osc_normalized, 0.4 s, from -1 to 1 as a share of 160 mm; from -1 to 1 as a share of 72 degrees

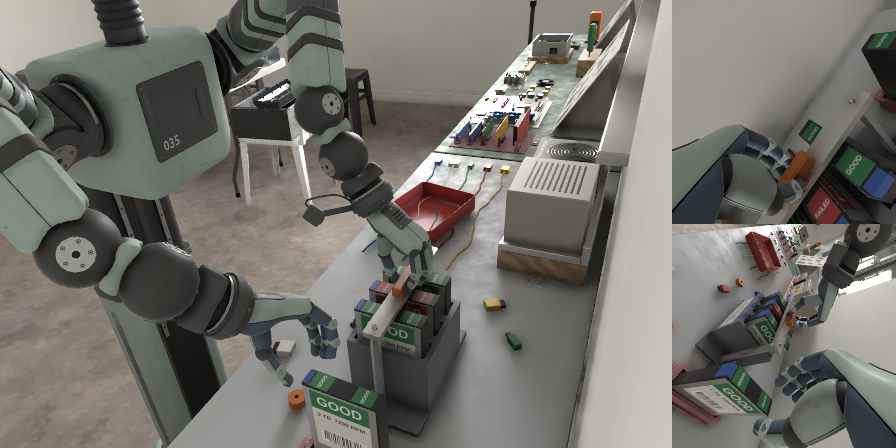R 480 -240 223, 31 -1 -95, 25 97 7, 37, tips 12 14 104, 18 64 105, 3 64 105, -10 65 102. L 510 -16 187, -2 1 -100, -99 13 2, 9, tips 13 -30 103, 17 -52 105, 3 -51 104, -11 -50 102. Base. Camera 758 -570 650, -46 73 -51, 87 48 -11

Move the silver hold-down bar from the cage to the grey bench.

[0.000, 0.002, -0.001, 0.000, 0.000, 0.000, 0.07, 0.000, 0.000, 0.000, 0.000, 0.000, 0.000, 0.000, 0.000, 0.000, 0.000, 0.000, 0.000, 0.000, 0.001, 0.127, 0.000, 0.000, 0.000, 1.00, -0.006, 0.038, 0.034, 0.002, -0.026, 0.017, 0.002, -0.012, 0.011, 0.005, 0.025, -0.010, 0.000, 0.000, 0.000]
